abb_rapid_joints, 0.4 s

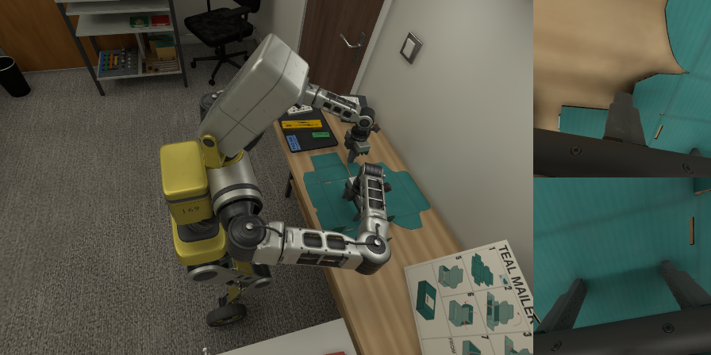R joints 84 22 -94 84 85 -82 63, 481 -73 15, 0 0 -100, -1 -100 0, 90. L joints 86 20 -95 57 96 -79 36, 573 128 27, 0 -12 -99, -1 -99 12, 0. Torso joints 369. Base. Camera -23 -491 919, 21 55 -81, 96 -27 7
T_ROB_R: MoveAbsJ [83.8,22.3,-94.5,83.9,84.9,-82.5,62.8], vmax, fine, tool0;
T_ROB_R: g_MoveTo 90.0;
T_ROB_L: MoveAbsJ [86.0,20.4,-95.5,57.2,96.1,-78.5,35.6], vmax, fine, tool0;
T_ROB_L: g_MoveTo 0.0;
Set_torso [369.3];
Set_base [0.0,0.0,0.0];

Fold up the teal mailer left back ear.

T_ROB_R: MoveAbsJ [82.5,22.2,-95.1,82.9,84.3,-81.1,62.1], vmax, fine, tool0;
T_ROB_R: g_MoveTo 90.1;
T_ROB_L: MoveAbsJ [85.6,20.7,-90.1,57.1,100.7,-77.6,34.1], vmax, fine, tool0;
Set_torso [368.3];
Set_base [0.0,-0.2,0.0];
